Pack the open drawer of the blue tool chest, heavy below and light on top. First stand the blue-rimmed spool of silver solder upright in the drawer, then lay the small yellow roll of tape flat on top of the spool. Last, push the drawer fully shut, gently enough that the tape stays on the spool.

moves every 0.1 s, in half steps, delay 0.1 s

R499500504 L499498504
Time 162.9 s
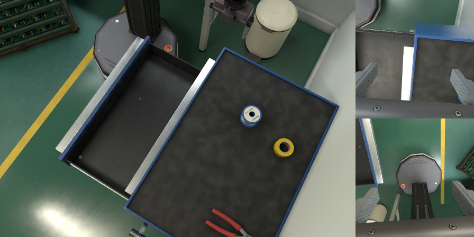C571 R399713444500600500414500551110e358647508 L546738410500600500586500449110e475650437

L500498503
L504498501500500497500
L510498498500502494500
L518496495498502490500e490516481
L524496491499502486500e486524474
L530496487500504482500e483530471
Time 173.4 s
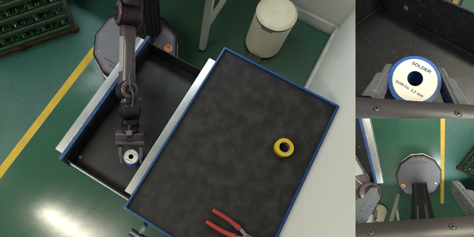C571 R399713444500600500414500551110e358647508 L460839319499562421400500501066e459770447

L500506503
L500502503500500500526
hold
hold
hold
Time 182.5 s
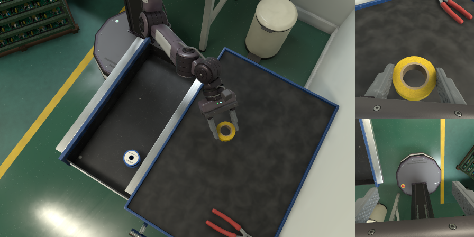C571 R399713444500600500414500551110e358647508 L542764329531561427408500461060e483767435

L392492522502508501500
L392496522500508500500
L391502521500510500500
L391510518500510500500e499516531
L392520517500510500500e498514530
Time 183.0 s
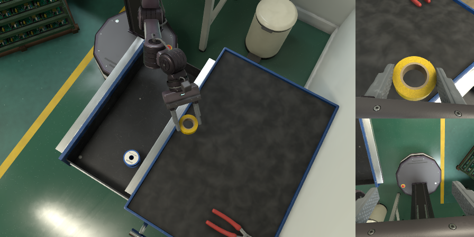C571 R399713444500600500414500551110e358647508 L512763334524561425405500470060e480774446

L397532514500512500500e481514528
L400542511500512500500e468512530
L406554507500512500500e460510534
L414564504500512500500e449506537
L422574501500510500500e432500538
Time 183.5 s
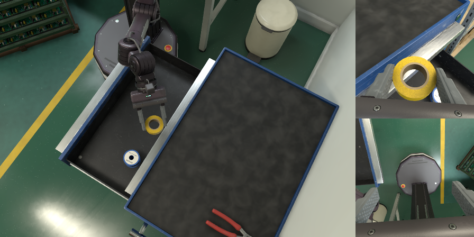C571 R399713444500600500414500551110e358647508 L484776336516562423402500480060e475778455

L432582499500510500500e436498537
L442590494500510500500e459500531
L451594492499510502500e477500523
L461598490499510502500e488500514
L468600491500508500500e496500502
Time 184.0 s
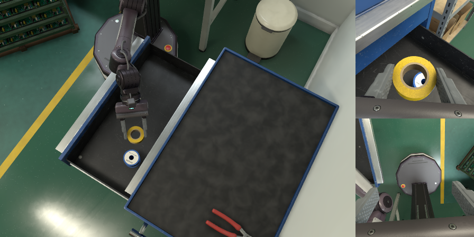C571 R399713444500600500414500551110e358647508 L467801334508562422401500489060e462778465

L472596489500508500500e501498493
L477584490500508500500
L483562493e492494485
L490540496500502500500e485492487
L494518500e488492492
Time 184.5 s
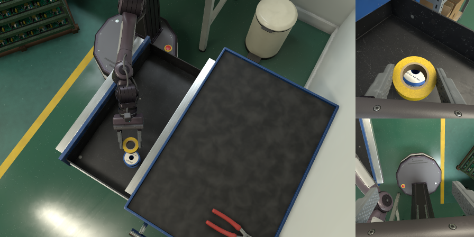C571 R399713444500600500414500551110e358647508 L460824331504562422400500495060e460778464

hold
hold
hold
L502510483
L502520464e500484452
L502522464e491480452
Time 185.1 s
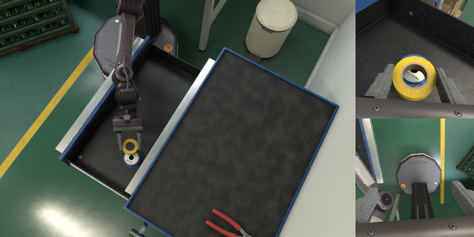C571 R399713444500600500414500551110e358647508 L460827329503562422400500496060e459777461

L499520477e489480464
L499516489e493484475
L500510494e496488480
L501506498e499492486
L500502500498500499528
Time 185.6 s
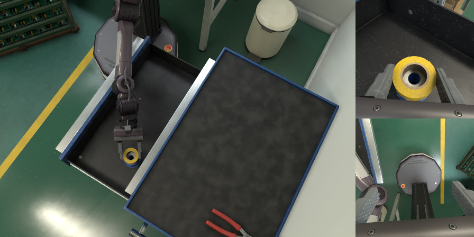C571 R399713444500600500414500551110e358647508 L460833322503562422400500496060e457772452

hold
hold
hold
hold
hold
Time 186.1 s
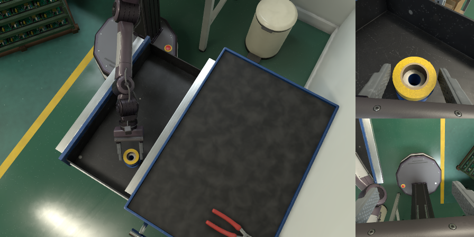C571 R399713444500600500414500551110e358647508 L461833322504562421400500496078e457772452

hold
hold
L497472503
L496444505500502500495
L488426511504504501500
L477422520510506498500
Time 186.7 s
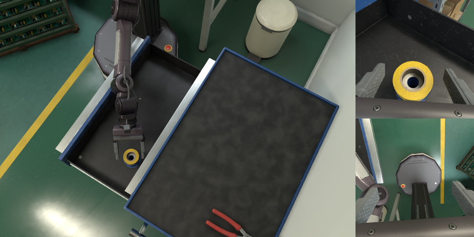C571 R399713443500600500414500551110e358647508 L460827322503562421400500496088e455772454

L462418528514508496500e492500509
L450426539518510497495e505504504
L434448548521512497500e499500502
L423470554522514496495e503500497
L416486559522514496500e511502494
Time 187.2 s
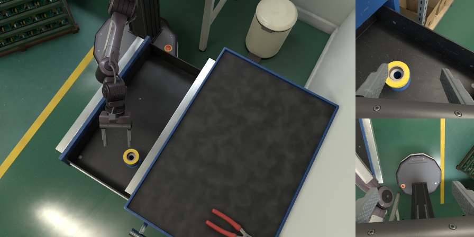C571 R399713444500600500414500551110e358647508 L448808331498572431400502505078e453773457

L415498561522512496495e504498493
L413504562522512496500e494492489
L413504562522512496495e486488485
L415502563522514496500e485484481
L415504563522514496495e480482480
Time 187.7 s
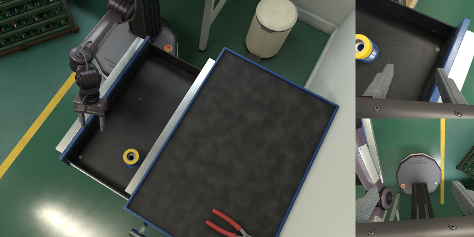C571 R399713444500600500414500551110e358647508 L424807347493585448402503518063e452772456

L417510560524514497500e474478478
L423522557525514496495e472474481
L445544545522512496500
L468562528517510499495e480488501
L487560515511508499500e496498502
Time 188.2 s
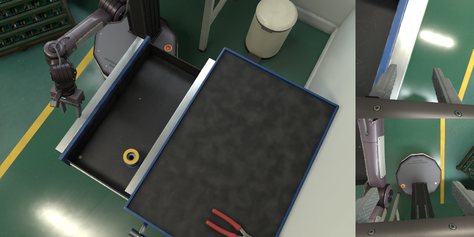C571 R399713444500600500414500551110e358647508 L403814362492595469405502531053e446767452

L500544506507506501495e498500499
L506532502
L503532503504502501495
hold
L499532504506500502495
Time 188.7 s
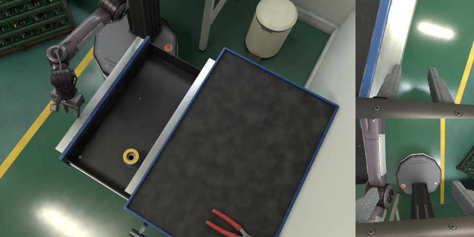C571 R399713445500600500414500551110e358647507 L402820364492596474406502535040e446766451

hold
L498532506503502505495
hold
L495532506503502505495
hold
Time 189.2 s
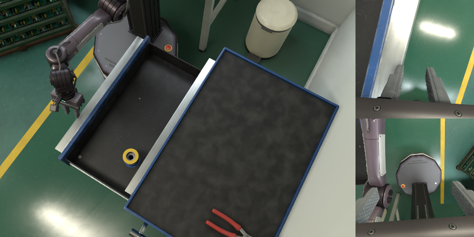C571 R399713444500600500414500551110e358647507 L402820364493596474406503535033e446766451

L496532504506502505495
hold
L495532503503502505495
hold
L495532503503502505495
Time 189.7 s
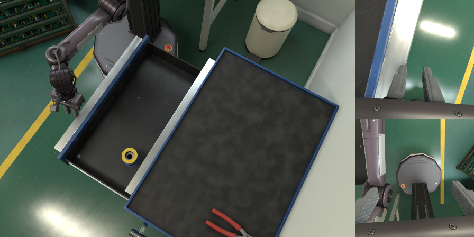C571 R399713445500600500414500551110e358647507 L402820364493596474406503534023e446766451

hold
L496532502503502505495
hold
L496532502503502505495
hold
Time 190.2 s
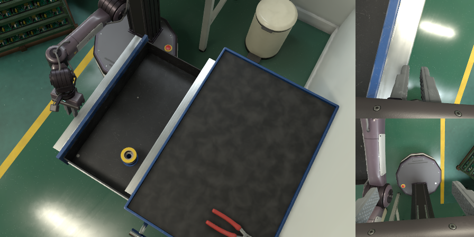C571 R399713445500600500414500551110e358647507 L402820364493596474406502534016e446766451

L493532502502504504496
hold
L494532500502502504497
hold
L494532500503502503497
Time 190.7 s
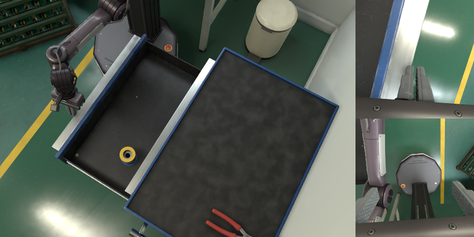C571 R399713445500600500414500551110e358647507 L402820364492596475406502534003e446766451

L496526499
L494504498
L493488499
L487482502
L487482512
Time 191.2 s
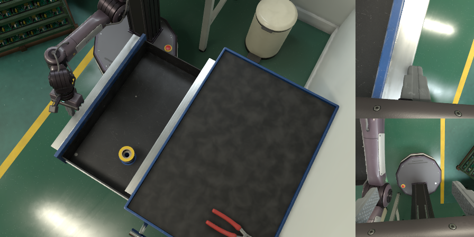C571 R398713443500600501414500551110e358647507 L401819364493597477406501535000e446766450

L486492519
L487504518
R500500503 L493520508e502504507
L501530498e509508505
R498502499 L507526495
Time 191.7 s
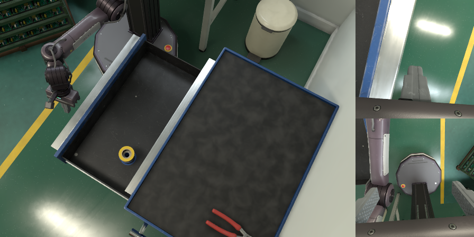C571 R399713444500600500414500551110e358647508 L397819367491597476406500535000e445766452

L505516497
L504506501
hold
hold
hold
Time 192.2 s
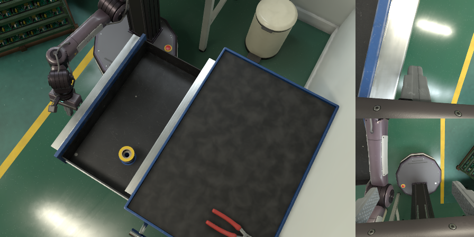C571 R399713444500600500414500551110e358647508 L399824366491597476406500535000e446767453

hold
hold
L502498501
L503500500
hold
hold
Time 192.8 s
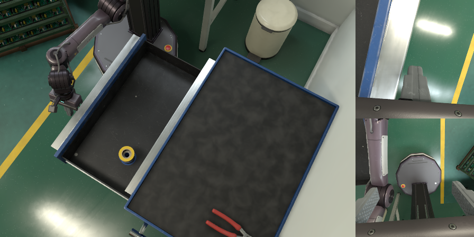C571 R399713444500600500414500551110e358647508 L399824366491597476406500535000e446767453

L508496499
L518496495
L525500490
L529500485497498500500
L542500476494494500500
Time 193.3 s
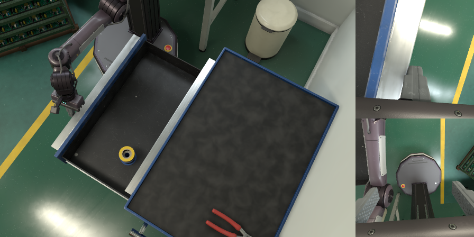C571 R398713444500600500414500551110e358647508 L401824364491597476407500536000e447768453

L553500470493492499500
L564500463490488499500
L570502460484484500500
L572502457480480498500e522514509
L572502457477476499500e520514510
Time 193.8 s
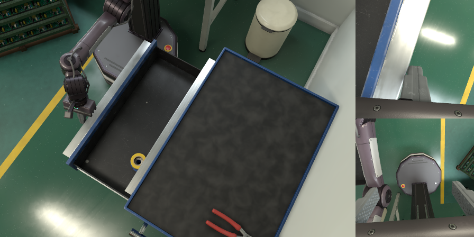C571 R399713444500600500414500551110e358647508 L414824356492594468404502528000e451770454

L571502459476474500500e515512510
L566502462476474500500e511508509
L563502462474474499500e509506508
L563500462474472499500e507504504
L563500462476474500500e508504499
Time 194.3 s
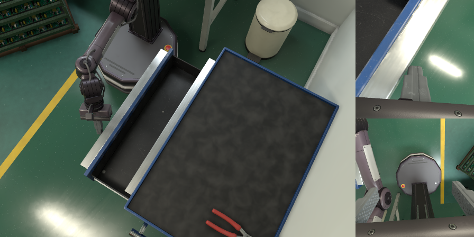C571 R399713444500600500414500551110e358647508 L431825345502585447400506505000e455774457

L564500461476474500500e500498497
L567500460476474500500e491494492
L568500459476476500500e489490488
L568500459479478500500e493488481
L568498459482480500500e495486472
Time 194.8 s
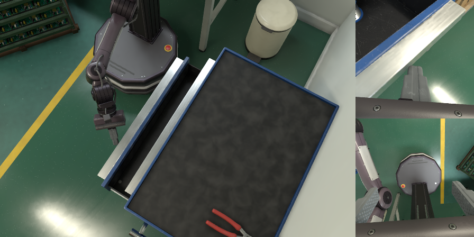C571 R398713444500600500414500551110e358647508 L448825334517570431402503480000e454773457

L567498460486484501500e495484469
L567498463490490499500e495482466
L562498466494494500500e498480466
L555498471e499480465
L543498479e501482469
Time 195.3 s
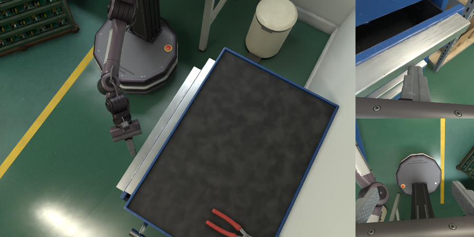C571 R399713444500600500414500551110e358647508 L466825323526562426406500467000e453769450

L533498484e507488474
L523498489e507492480
L519498493e505492483
L515498495e503490484
L514498493e503490484
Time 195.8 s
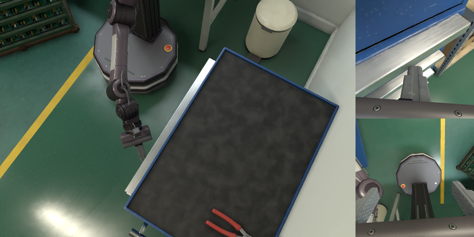C571 R399713444500600500414500551110e358647508 L475825318526562426406500467000e454767444

L512496492
L512496495
hold
hold
hold
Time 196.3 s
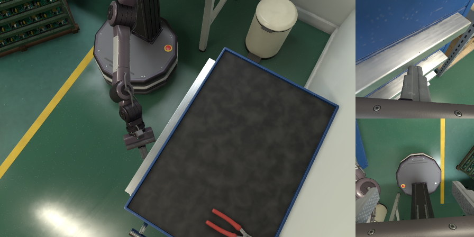C571 R398713444500600500414500551110e358647508 L477826316525562426405500467000e455766442

L507496498
L503496500
L486494509
L467492522498500499536
L454488531
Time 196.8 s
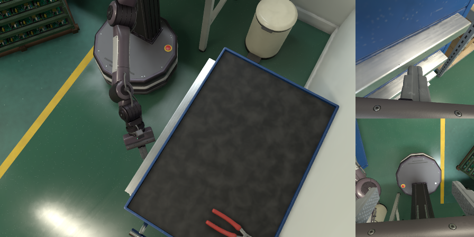C571 R399713443500600500414500551110e358647508 L476825317526562426406500467000e454766443

L452482530
L469486520e492502512
Le514508502
L502498501500498500540e521510497
L486490509500500500540e500504503
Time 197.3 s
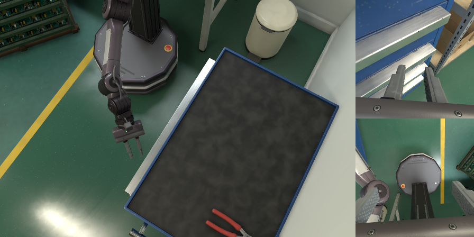C571 R398713444500600500414500551110e358647508 L467823322526562426406500467035e450767449

L467480522500500500531
L469478520
L485488511e507506504
Le524512497
L498498506500500500530
